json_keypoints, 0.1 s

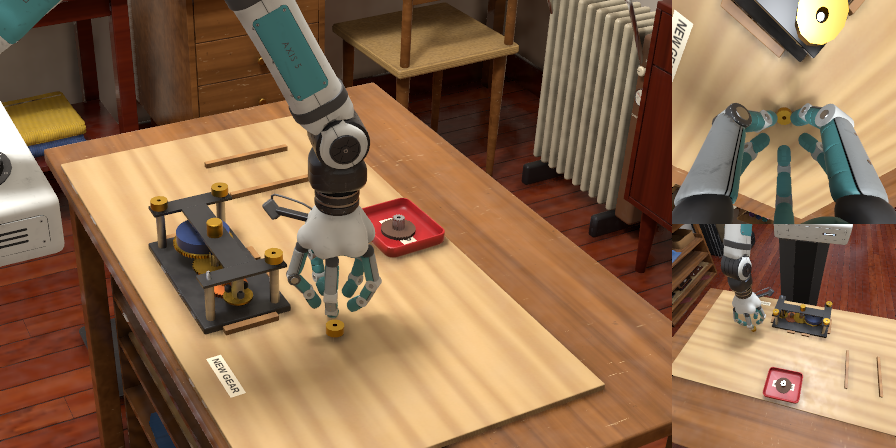R 524 -118 835, -1 0 -100, 96 -27 -1, 38, tips 0 -27 146, 26 -9 146, 16 22 146, -16 22 146, -26 -8 147. Base. Camera -70 -1248 1748, 39 75 -53, 89 -46 1
{"arm": {"points": [524.5, -117.7, 954.7, 495.8, -110.0, 834.9, 551.7, -125.6, 834.5], "thumb": [0.0, -26.9, 146.5], "index": [25.7, -8.9, 146.0], "middle": [16.3, 21.8, 146.3], "ring": [-15.8, 21.9, 146.3], "little": [-25.6, -8.3, 146.6]}, "base": [0.0, 0.0, 0.000]}

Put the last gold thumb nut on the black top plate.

{"arm": {"points": [523.7, -118.3, 947.9, 495.3, -111.3, 827.9, 551.8, -125.4, 827.8], "thumb": [0.0, -26.3, 146.5], "index": [26.1, -9.6, 146.1], "middle": [16.9, 21.5, 146.6], "ring": [-15.8, 21.7, 146.4], "little": [-25.5, -8.4, 146.6]}, "base": [-0.1, -0.1, 0.000]}
